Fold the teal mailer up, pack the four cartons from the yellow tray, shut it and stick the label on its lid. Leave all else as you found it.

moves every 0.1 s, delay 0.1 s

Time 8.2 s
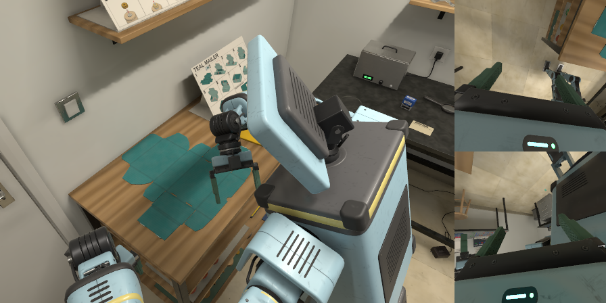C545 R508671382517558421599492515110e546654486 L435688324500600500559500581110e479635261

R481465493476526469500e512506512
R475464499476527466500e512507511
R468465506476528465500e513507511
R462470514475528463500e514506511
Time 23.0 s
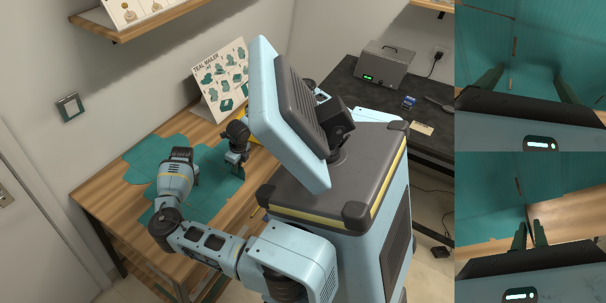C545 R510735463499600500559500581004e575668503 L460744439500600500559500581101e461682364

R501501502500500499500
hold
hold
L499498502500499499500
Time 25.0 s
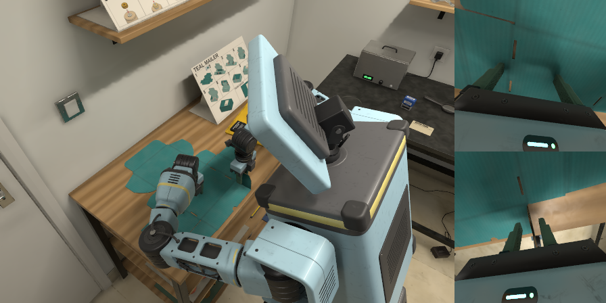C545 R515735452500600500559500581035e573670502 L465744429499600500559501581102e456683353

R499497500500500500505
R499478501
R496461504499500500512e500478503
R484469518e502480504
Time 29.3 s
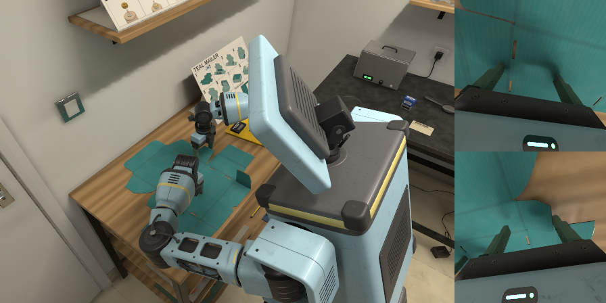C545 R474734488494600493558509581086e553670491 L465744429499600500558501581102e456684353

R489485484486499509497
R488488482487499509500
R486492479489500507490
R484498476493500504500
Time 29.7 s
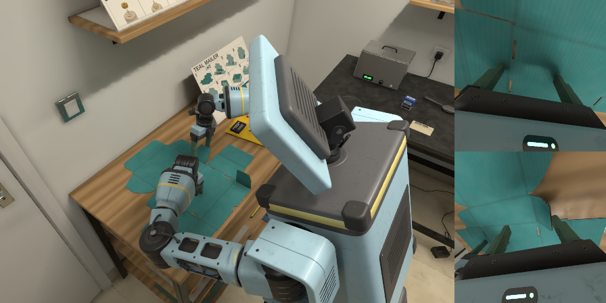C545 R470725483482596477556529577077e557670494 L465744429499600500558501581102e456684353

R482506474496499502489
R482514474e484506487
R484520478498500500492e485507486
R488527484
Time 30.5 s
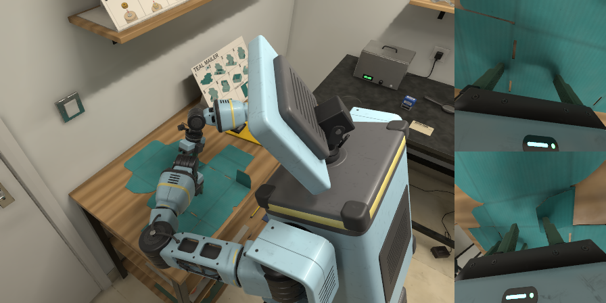C545 R459736466480594472555534576050e546677483 L465744429499600500558501581102e456684353

hold
hold
R503481500501500499503 L501502500
R507461499503499498505e504476512 L501494499
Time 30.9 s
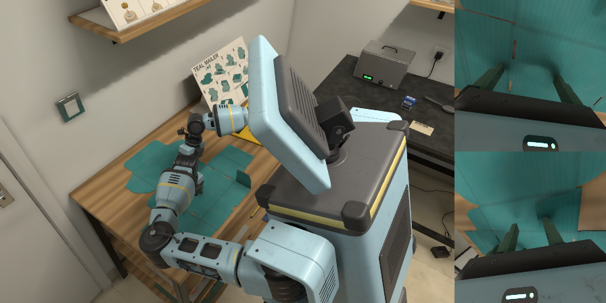C545 R459738466480594473555534576051e547676484 L465744429499600500558501581102e456684353

R511457499504494498500 L501486498
R515469497505489499500 L499482498
R516485497505485500500 L495484498
R515496498505483500500 L490487499500500499496
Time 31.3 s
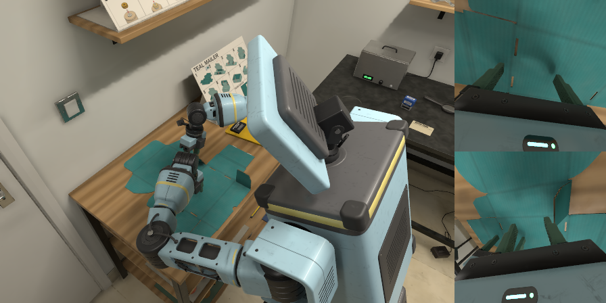C545 R464722465484596477546528584055e550667489 L464739428500600500559500581102e455681352

R514502497505483500500 L485493499
R514503497505483501500 L482498499501500499500
R515504497505482501500 L482501500
R515505497505482501500e506497506 L482502500501500500496
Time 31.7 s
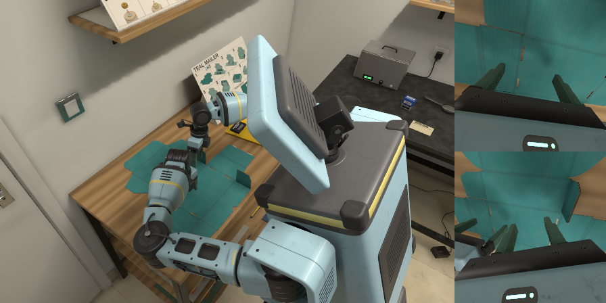C545 R470723464488598482522521595055e553667491 L458736428501600501559498581098e454679351

R514505497504483501500e506496505 L481503500501500500500e498496498
R513504497504483501504 L481502499
R513505498504482500500 L481501500
R512507498504482500505 L481503500501500499496
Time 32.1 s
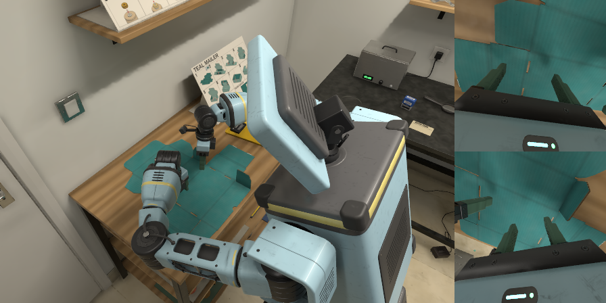C545 R476725462491599486496513599059e555666493 L450736428501600502559498581094e453678350

R510507498504482500500 L481502500
R509508498504482500508 L482502500
R508509499503482499500 L482502500501500500500
R508510499503482499508 L481502500501500500496
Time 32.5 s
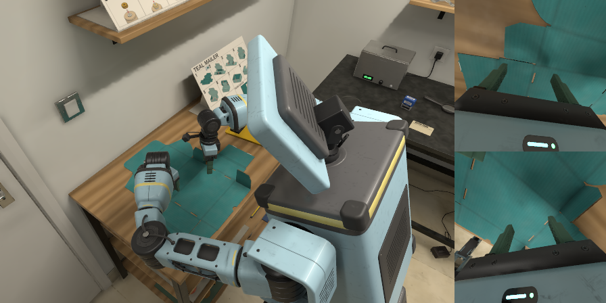C545 R481728462494599490469507595072e556667494 L442737428502600503559496581090e454678351

R507510499503483499500 L481502499
R506510499503483499508 L482502500501500499500
R506511499503482499500e500498500 L484504500
R506511499503482499508e500499500 L487508499
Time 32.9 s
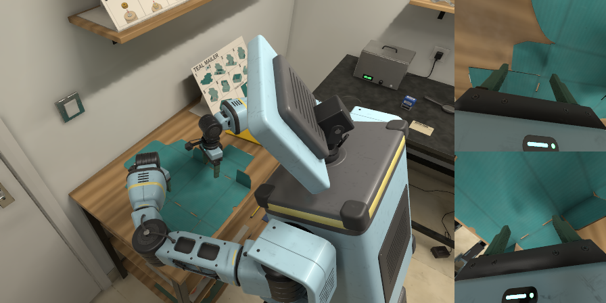C545 R484732461498600494445504583088e556668493 L433738428504600505559494581086e454678352

R506510500503482500500 L493510500
R506511500503482499506 L498511500
R506515500503484499500 L500509500
R505520499502487499500 L500507500
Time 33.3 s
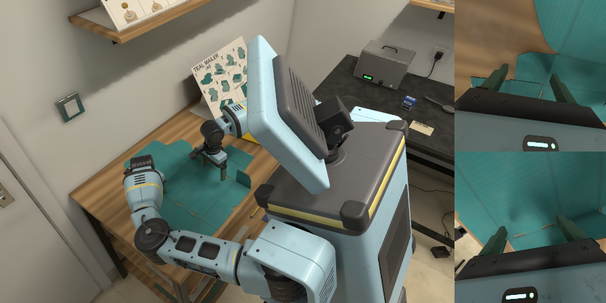C545 R486737461500600498425501566102e556670493 L431742428504600505559494581086e455680353

R503522499501493500500 L500506500
R500519500 L500505500
R500512500 L500503500
R501510500500500499500
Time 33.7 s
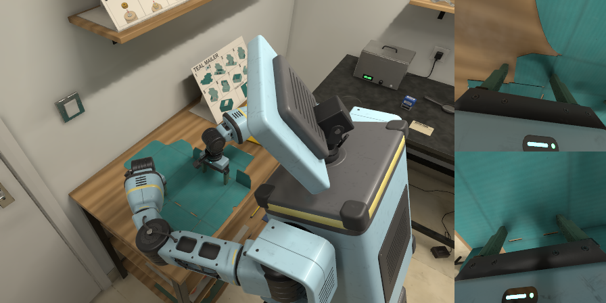C545 R487743461499600500419499558102e556672492 L431744428503600505559494581086e455680354

hold
hold
L503501503
L506501505500501500500
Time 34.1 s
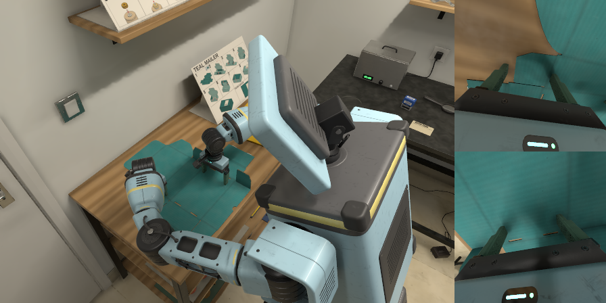C545 R487743461499600500419499558102e556672492 L431744428503600505559494581086e455681354

L507501508
L506501509
L504499506
L502496504
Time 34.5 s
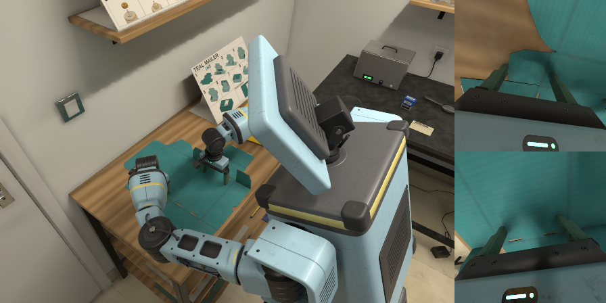C545 R487743461499600500419499558102e556672492 L434744430503600504559495580087e456681356

L502492504
L503489505501500499500
L505485507502500498500
L506483509504500497497e497491499
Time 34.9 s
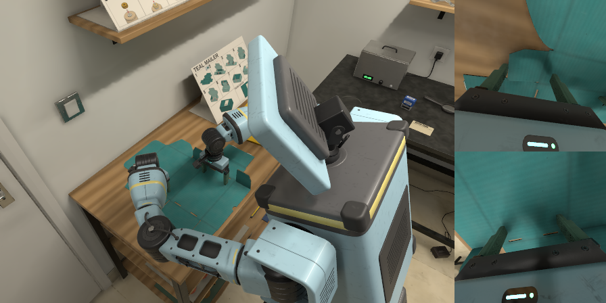C545 R487743461499600500419499558102e556672492 L434740430503600504559495581087e456679356

L507482511507501495500
L509482512510501493500
L510483513512501491500
L510485514513500490500
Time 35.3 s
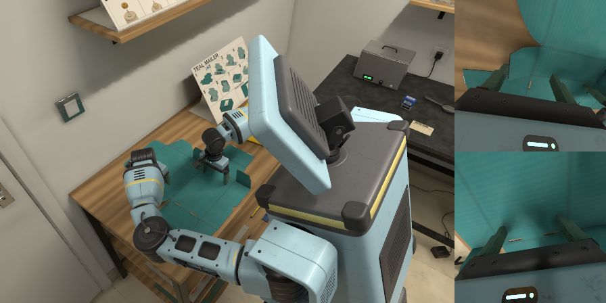C545 R487743461499600500419499559102e556672492 L436731433510598515558481579085e454676352

L512488516512500490500
L514491519510501492490
L517497523506501495500
L519504525503500497488
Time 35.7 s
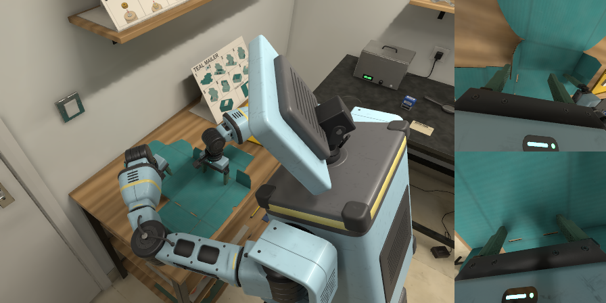C545 R487743461499600500419499559102e556672492 L441724440519594527556467576075e454677353

L519513525
L517519522501500498491
L513527516
L510527514500500499494
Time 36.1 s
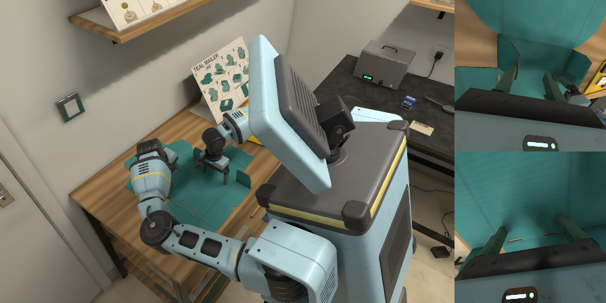C545 R487743461499600500419499559102e556672492 L447729449520594528556466575056e457678359

L508526512e508508511
L505526508e507508507
L501517503
L500502501500500500503
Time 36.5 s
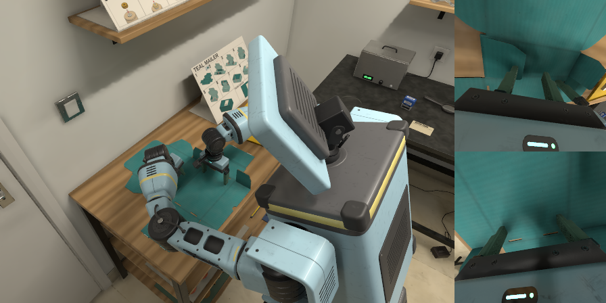C545 R487743461499600500419499559102e556672492 L450739453521594528556465575050e461683364

L501479497499500501500
L502459492497500502509
L504457481496500503500
L507467468494500504507
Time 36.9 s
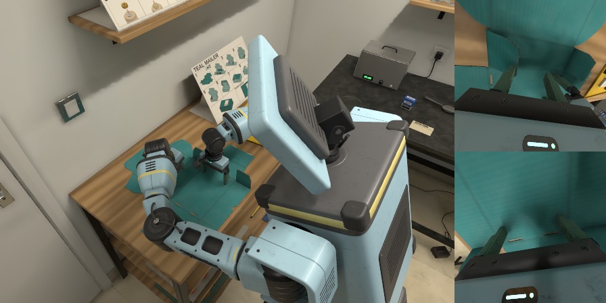C545 R487743461499600500419499559102e556672492 L452726448518595525557470577059e457677360

L508482456494500504500e482489463
L509495449494500504506
L512505446494500503500
L517511448494500503505
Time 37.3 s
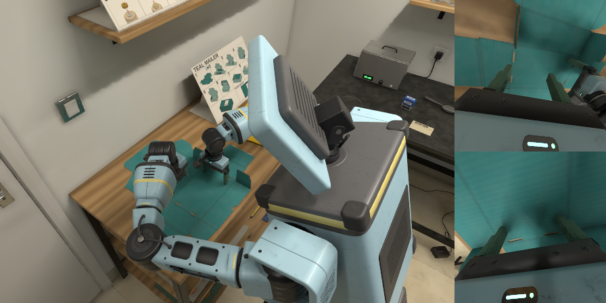C545 R487743461499600500419499559102e556672492 L456721427511598517558480579072e450675342

L522518453494500503500
L525523457495500502504
L527526459495500502500e500509470
L527527460495500502504e501507473
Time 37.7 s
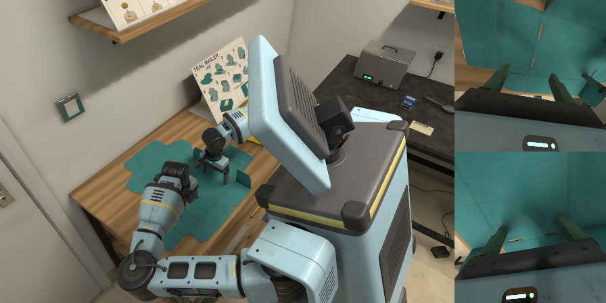C545 R487743461499600500419499559102e556673492 L467730408506599510559489580081e449679327

L525528464496500502500
L521528469497500501500
L513526482
L504522494499500500500
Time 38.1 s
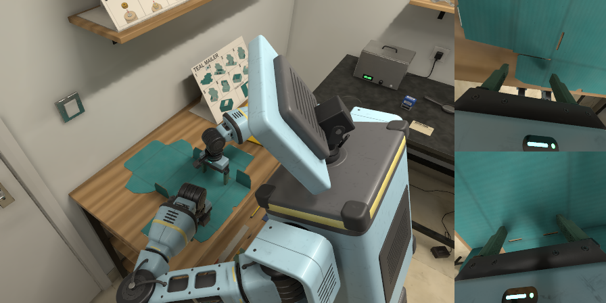C545 R487743461499600500419499559102e556672492 L476742395504600506559493580085e451684319

L499513500
L499505501
hold
hold
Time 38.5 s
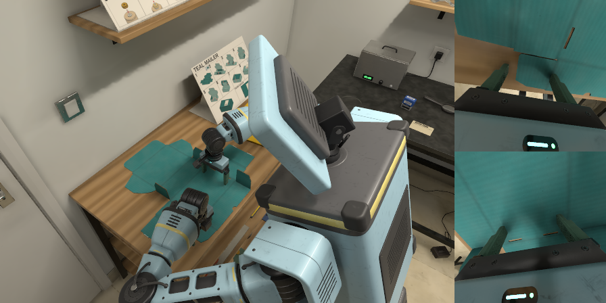C545 R487743461499600500419499559102e556672492 L476744395503600504559495581085e451685319

L500503504501501499500
L500502508
L501502510
L502501511
L503501511
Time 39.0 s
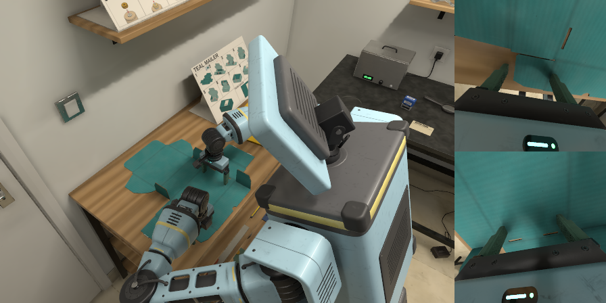C545 R487743461499600500419499559102e556672492 L477744396503600504559495581085e451686322

L503501510
L502499506501501500500
L501496505
L502492505
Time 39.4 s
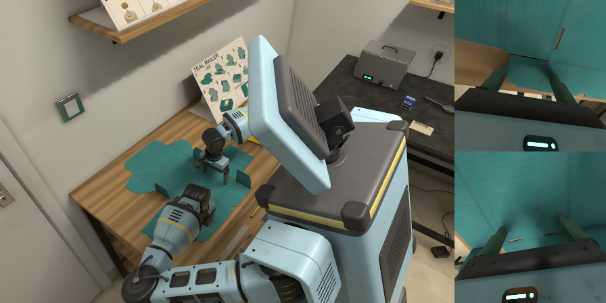C545 R487743461499600500419499559102e556672492 L477744398503600503559496580086e451686324

L503489506502501499500
L504485508503501498500
L505483510504501497500
L506482512507501495500
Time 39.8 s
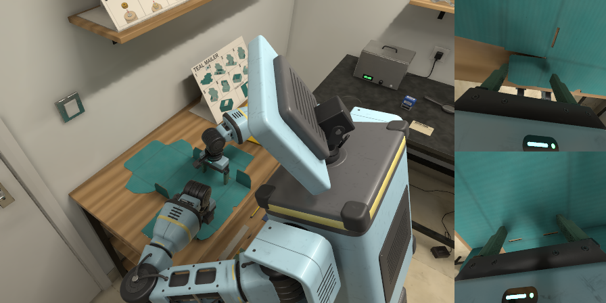C545 R487743461499600501419499558102e556672492 L478739399504600504559494580086e451684325

L507481513510501493500
L507482513513501491500e499496485
L507483514514501490497
L509485516513501491500
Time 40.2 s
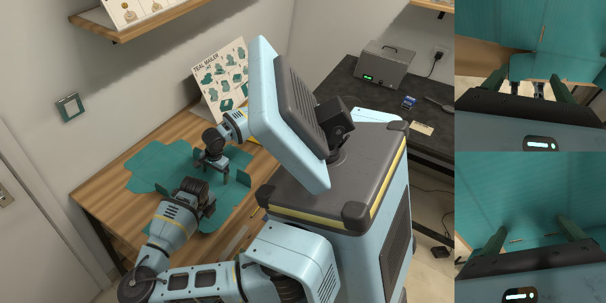C545 R487743461499600500419499558102e556672492 L480732402511598515558482579086e450682322

L512489520511501493491
L515495523
L518502526503502497490
L519511526
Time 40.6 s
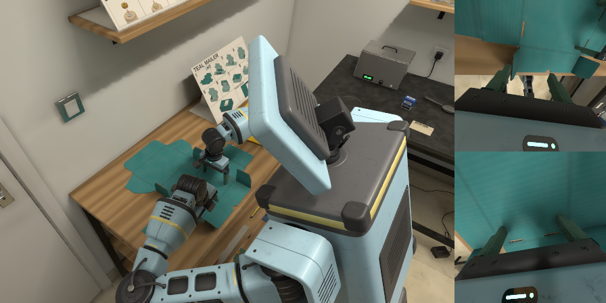C545 R487743461499600501419499558102e556673492 L485725408519595526556468576075e450682322

L517519523502501498491
L513527518
L511526516501500499494
L507525511
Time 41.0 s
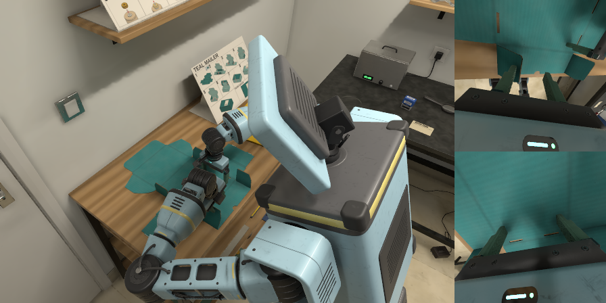C545 R487743461499600500419499558102e556673492 L492732419521594527557466575050e453689334

L505525507e505510504
L502517504
hold
hold
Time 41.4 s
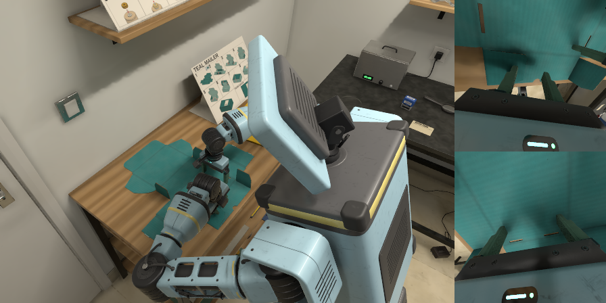C545 R487743461499600500419499558102e556672492 L494740421521594528557466575050e455691335

L496480501499500500503
L492460501497501502509
L490458499497506504500
L491470495497511505505
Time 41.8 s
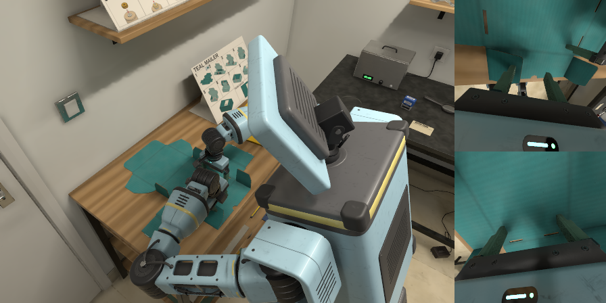C545 R487743461499600500419499558102e556672492 L492729421519595525559469575059e452685338

L492482493498515505500
L493490492499517505505
L493496491499517505500
L494498491499517505505e497490498
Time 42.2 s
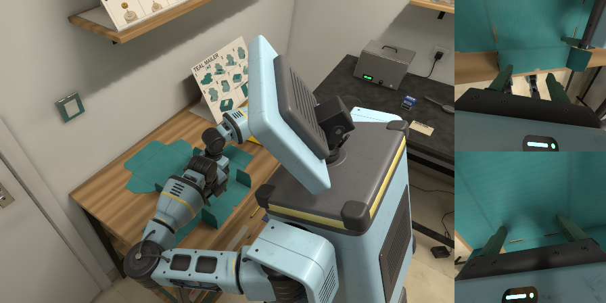C545 R487743461499600500419499558102e556672492 L489721418516597519576475560069e451679338

L494499491498517505500
L494500492499517505504
L494500492499517505500
L494500491499517505505
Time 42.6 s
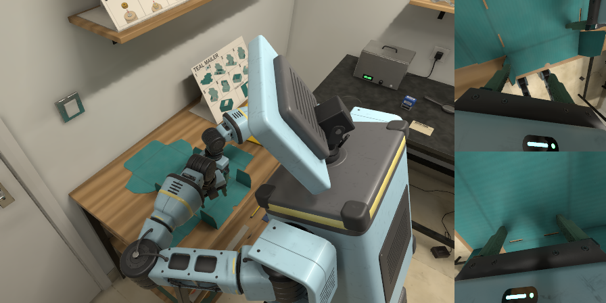C545 R487743461499600500419499558102e556672492 L487721415514598514589481541078e450677337

L494500491499517505500
L494500492499518505504
L495500492499518505500
R500508498 L495501493499517504504
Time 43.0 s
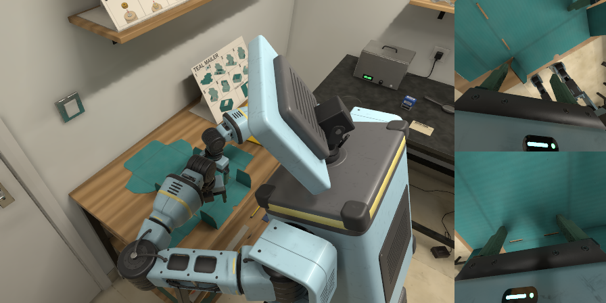C545 R487743461499600500419499558102e556672492 L485721410509599509599490513087e449674335

R495500492 L495502494499517504500
R488491484 L496502494499517503503
R480490476e478494483 L497502494498517503500
R476495472e475495478 L497503494498518503500
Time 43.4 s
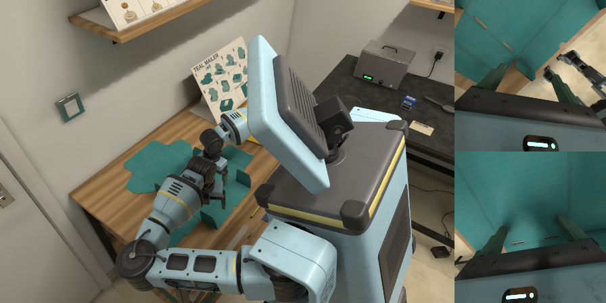C545 R483741457500600500419500558102e550671488 L483721407506600506599495487094e448673335

R482505478 L498504496499518503500
R490512488 L498504497499518502504
R496515495 L498505497498518502500
R499515499 L498506496498517503500e499496501
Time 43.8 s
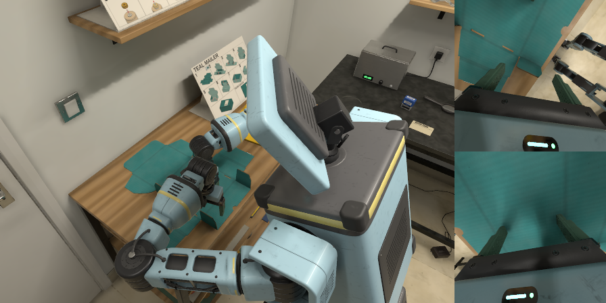C545 R477743449500600500419500559101e544673482 L482723405503600503592498460098e448672335

R500515499 L498510497499516502500
L497516498499515502500
L497526499499509501500
L498531500500503500503
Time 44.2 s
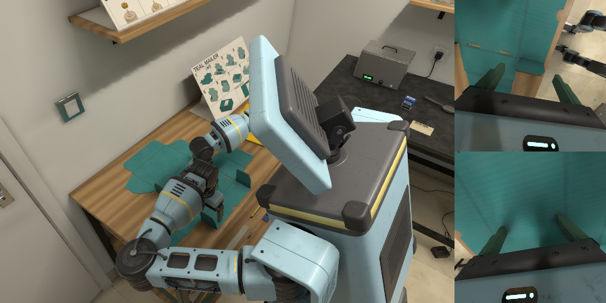C545 R476743449499600500419499559102e544673482 L482728404500600500580500440098e449674335

L499521500
L499508500
hold
hold
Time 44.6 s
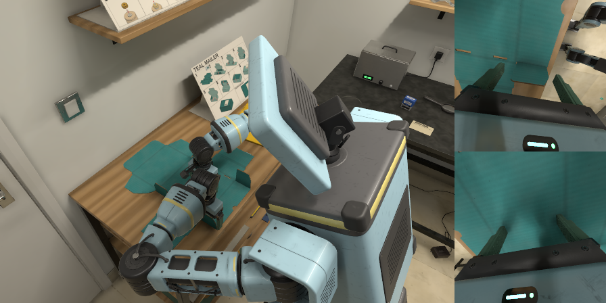C545 R476743449499600500419499559102e544673482 L482735404500600501580500440101e449677334

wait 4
L497501502
L496501502
hold
hold
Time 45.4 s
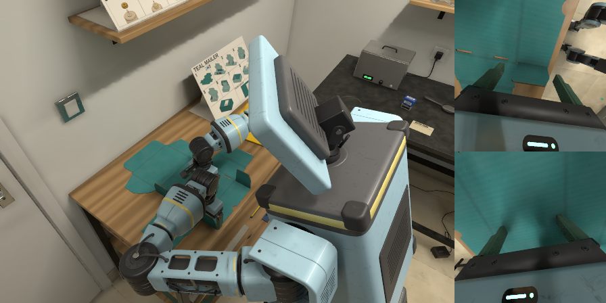C545 R476743449499600500419499559102e544673482 L482735404500600501580500440101e449677334

hold
L493499504500498500500
L488497507500497500500
L488493508
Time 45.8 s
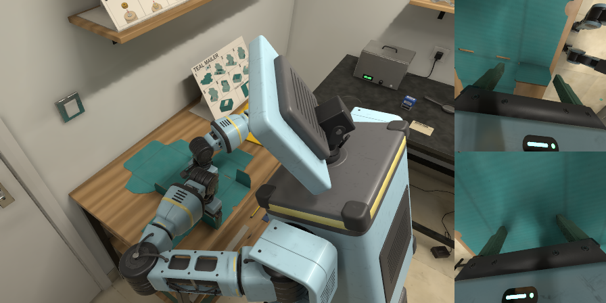C545 R476743449499600500419499559102e544673482 L479734406500600501581501442101e449677335

L489489508
L486487510
L483487512
L480489513
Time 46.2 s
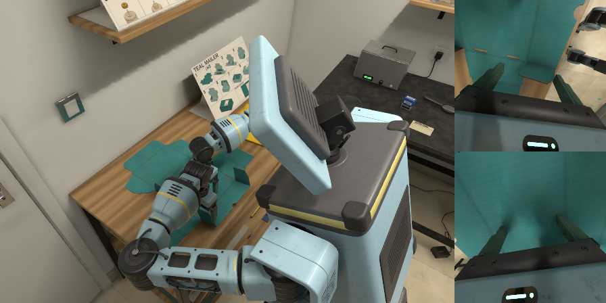C545 R476743449499600500419499559102e544673482 L475729409501600500581499441102e449674337

R501515499 L479491514
L478495515500500501497e500491508
L477498515
L476501515501499502497
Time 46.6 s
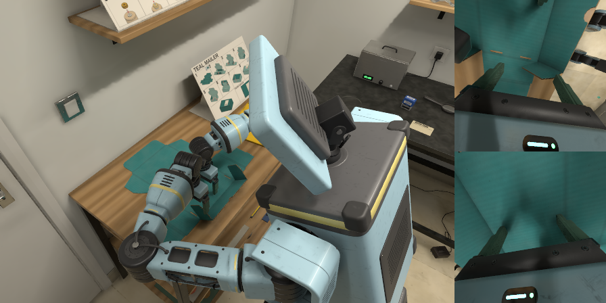C545 R476743449499600500419499559102e544673482 L468724414502600499581498441100e449670341

L477505515
L478508515
L479511514
L482513512
